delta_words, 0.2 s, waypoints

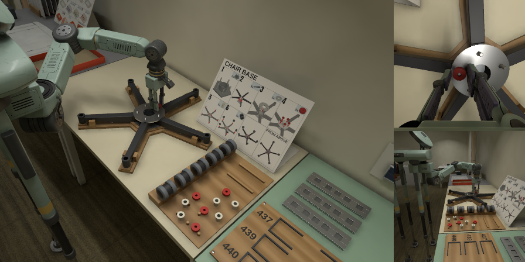R -128 746 1027, 0 100 0, -59 0 -80, 34. Base. Camera 828, 4 66 75, 100 -6 0

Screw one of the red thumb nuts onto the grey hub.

R near 1 ccw 54 B500500500
